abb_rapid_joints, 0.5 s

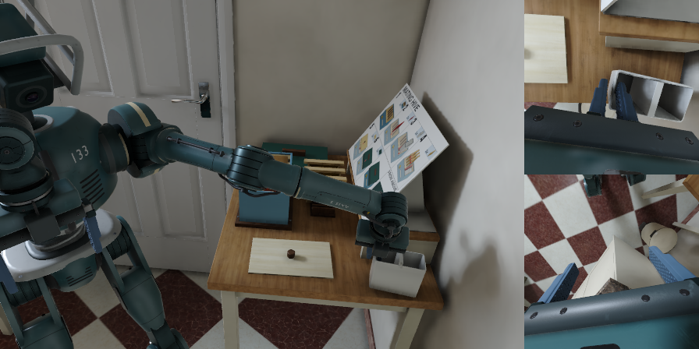R joints 124 27 -88 106 -56 98 -98, 347 -63 344, 0 0 -100, 0 100 0, 110. L joints 95 14 125 33 35 74 88, 539 562 95, -19 29 -94, 84 55 0, 15. Torso joints 364. Base. Camera 844 -97 762, -62 56 -54, 66 75 1
T_ROB_R: MoveAbsJ [123.7,27.2,-87.7,105.5,-56.1,98.3,-98.5], vmax, fine, tool0;
T_ROB_R: g_MoveTo 110.0;
T_ROB_L: MoveAbsJ [95.3,14.3,125.4,32.9,34.8,73.8,87.7], vmax, fine, tool0;
T_ROB_L: g_MoveTo 14.7;
Set_torso [363.5];
Set_base [0.0,0.0,0.0];

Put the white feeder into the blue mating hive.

T_ROB_L: MoveAbsJ [95.5,14.1,125.4,33.6,34.8,73.5,87.5], vmax, fine, tool0;
T_ROB_L: g_MoveTo 0.0;
Set_base [-0.1,0.1,0.0];
